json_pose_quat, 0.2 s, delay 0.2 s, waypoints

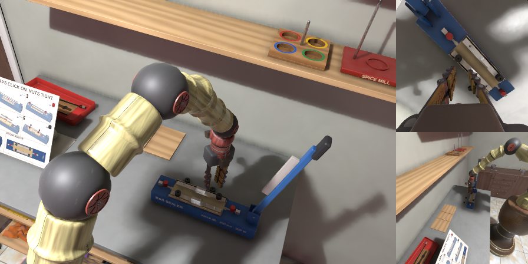R 640 -117 126, 0 0 -100, -79 61 0, 33. Base. Camera -122 -318 1081, 69 26 -68, 43 -90 9
{"arm": {"position": [0.640, -0.117, 0.126], "rotation": [0.000, 0.441, -0.898, 0.000], "gripper": 0.033}, "base": [0.000, 0.000, 0.000]}

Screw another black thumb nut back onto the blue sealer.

{"arm": {"position": [0.659, -0.064, 0.126], "rotation": [0.002, 0.801, -0.598, 0.000]}, "base": [0.000, -0.001, 0.000]}
